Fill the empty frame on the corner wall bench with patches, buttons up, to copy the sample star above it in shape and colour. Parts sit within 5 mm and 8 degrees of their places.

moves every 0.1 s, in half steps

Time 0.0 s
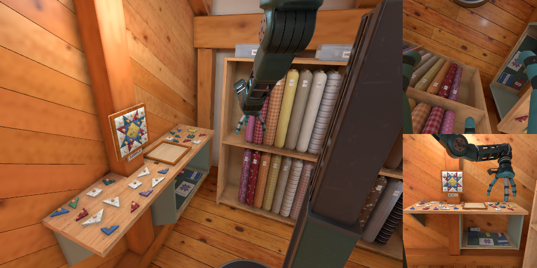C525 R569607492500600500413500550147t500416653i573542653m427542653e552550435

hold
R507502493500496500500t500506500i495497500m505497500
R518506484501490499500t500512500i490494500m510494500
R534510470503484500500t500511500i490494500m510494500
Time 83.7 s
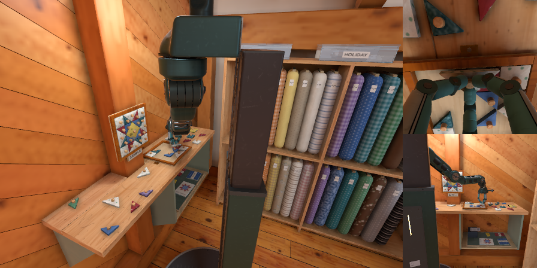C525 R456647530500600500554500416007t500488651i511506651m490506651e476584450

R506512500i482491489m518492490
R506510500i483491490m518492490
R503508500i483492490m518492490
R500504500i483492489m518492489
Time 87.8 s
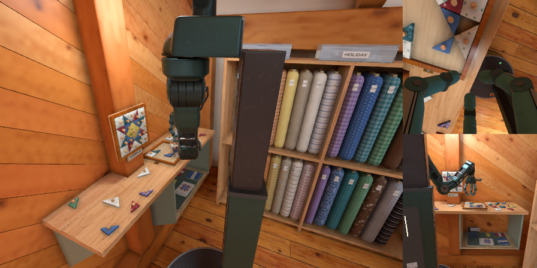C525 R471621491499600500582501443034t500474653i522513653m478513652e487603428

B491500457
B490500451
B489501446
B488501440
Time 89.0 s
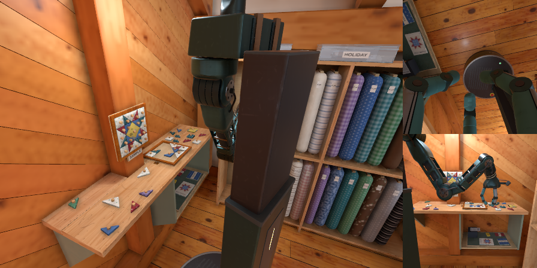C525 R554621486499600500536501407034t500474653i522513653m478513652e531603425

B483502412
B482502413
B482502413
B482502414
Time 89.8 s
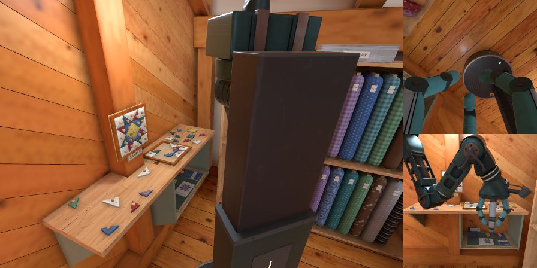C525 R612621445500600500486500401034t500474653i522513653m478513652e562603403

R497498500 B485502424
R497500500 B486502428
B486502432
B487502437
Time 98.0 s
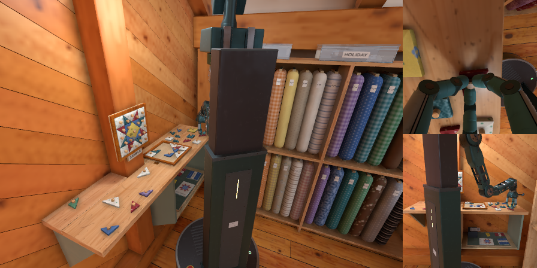C525 R504651578500600500550500413008t500489652i511506652m489507652e519608498

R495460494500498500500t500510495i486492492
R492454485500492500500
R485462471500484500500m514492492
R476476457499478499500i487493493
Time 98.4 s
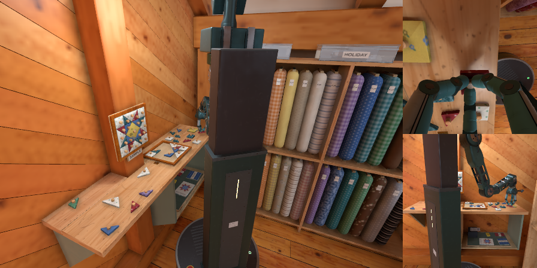C525 R502643575500600501555501416004t500490651i509505651m490506652e519608498

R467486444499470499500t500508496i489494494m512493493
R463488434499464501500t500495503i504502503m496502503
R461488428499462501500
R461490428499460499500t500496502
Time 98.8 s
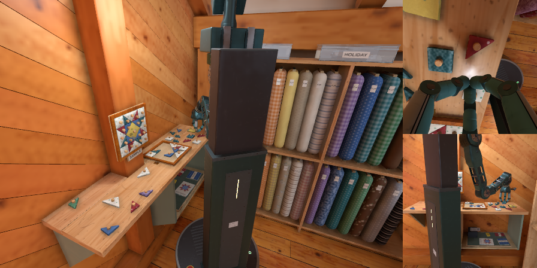C525 R494640562500600501573501432003t500489652i508505651m491505652e518610491

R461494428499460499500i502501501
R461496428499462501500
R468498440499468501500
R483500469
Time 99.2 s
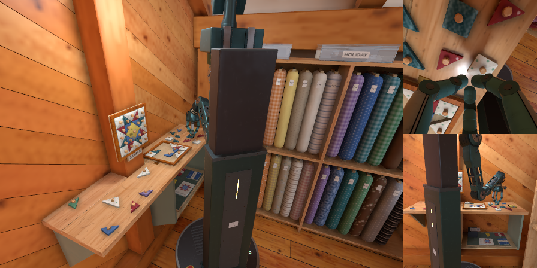C525 R487639548500600501589500454007t500488653i510506652m490506652e518612483

hold
hold
R514494509500506500500t500496500i504502500m497502500
R527486519500514500500t500491500i508505500m492505500
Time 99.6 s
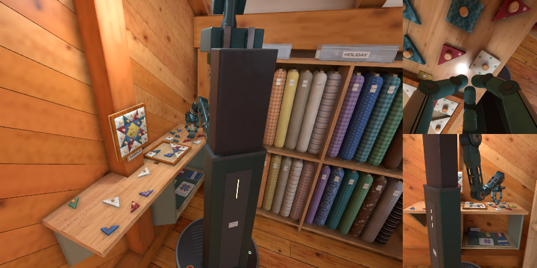C525 R487639547500600500589500454008t500487653i511506652m489506652e518613483

R546476531500522500500t500486500i513507500m487507500
R560470541500530500500t500486500i513507500m487507500
R571462550500534500500
R576460553500538500500
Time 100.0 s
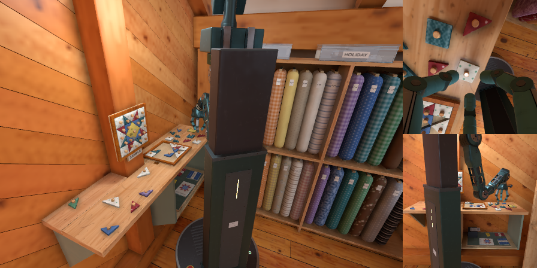C525 R499632555500600501578500438039t500472653i524514652m476514652e520611489

R580460555499538499500
R579460553499538499500
R568462547500534500500
R556470539500528500500
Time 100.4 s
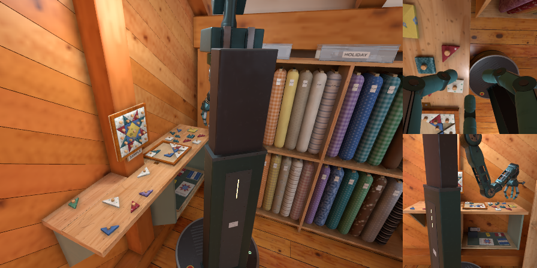C525 R515624566500600500559500419042t500470653i526515652m475515652e524607500

R541478528501520499500
R526486517501512499500
R512494508501506499500
hold
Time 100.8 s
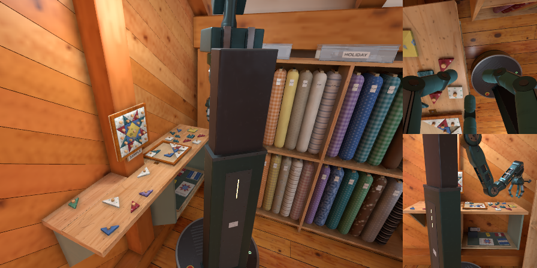C525 R521621570500600500550500413042t500470653i526515652m474515652e526605504

hold
R499500499500500500500
R497500500t500503500i498499500m502499500
R489510502t500502499i498499499m502499499
R480524504t500507498i492495497m508495497
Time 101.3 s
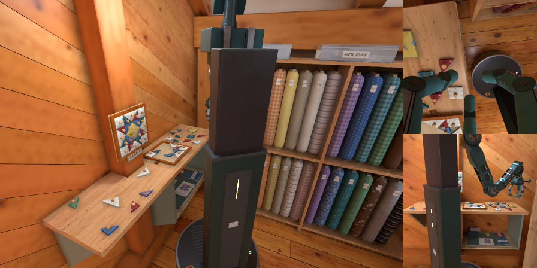C525 R520622570500600500550500413039t500472652i524514652m476514652e525605503

R467540508t500501500i500500501m501500500
R455550510t500505499i495497499m505497499
R447560512t500499501i502501502m498501502
R444566512t500503499i496497498m504498499
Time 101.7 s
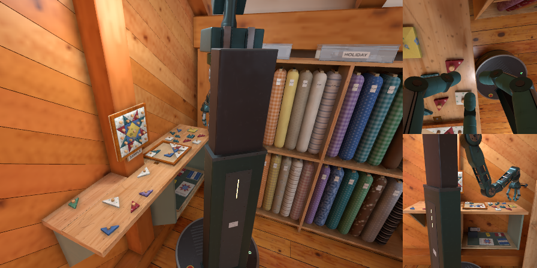C525 R511632572500600500550500413030t500476651i521512651m480512651e522607500

R448560511t500498501i502501501m498501501
R460550509
R473536505
R483522505
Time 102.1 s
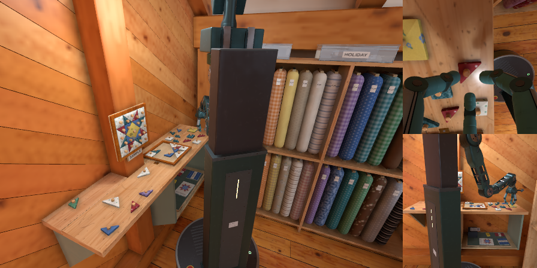C525 R503643574500600500550500413033t500475652i522513652m478512652e519608498

R491510502
hold
hold
hold
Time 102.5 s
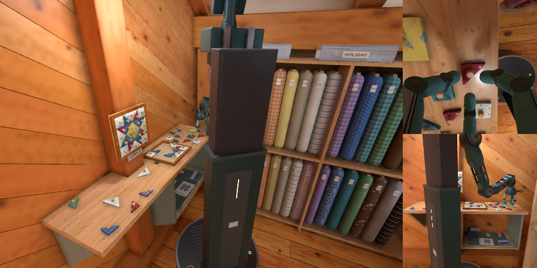C525 R502644575500600500550500413034t500475652i522513652m478513652e518608497

R500518500t500505500i495497500m504498500
R500536500t500511500i491495500m509495500
R500540497t500512500i490494500m510494500
R500532497t500501499i498499499m502499499
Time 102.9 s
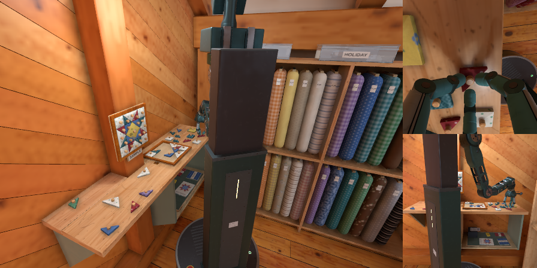C525 R502650574500600500550500413015t500485652i514508653m486508652e519609496

R500520500t500506497i492495496m508496496
R500510500t500503500i497498500m503498500
Rt500505499i495497499m505497499
R500504500t500508496i490494494m510494495
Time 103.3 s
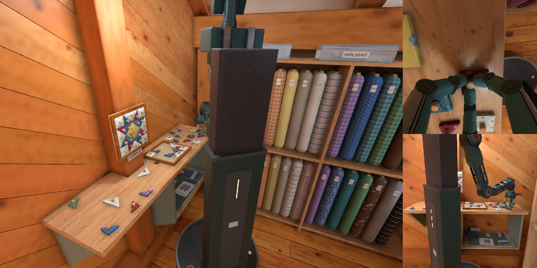C525 R502652575500600501550501413011t500486652i512507652m488507652e519609495

Rt500513493i484491490m515491490
R500500500t500511494
R500488500t500510495
R499474499t500508496i488493493m511494493
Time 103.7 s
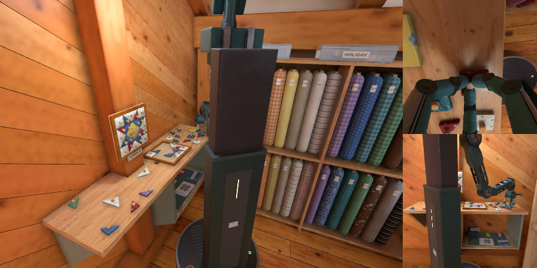C525 R502650574500600500550500413008t500488651i511506651m489506651e519609495

R496460496500496500500t500506497i491495495m509495495
R494456487500492500500
R486464475499486499500
R478478463499480499500
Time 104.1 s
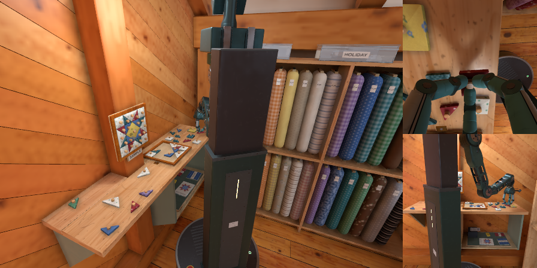C525 R499643571501600500556500417008t500488651i511506651m489506651e518609496

R470484451500472500500
R468486443499464501500
R466488437497462500500i489494494m510495494
R466490437499462499500t500508496i488493493m512494493
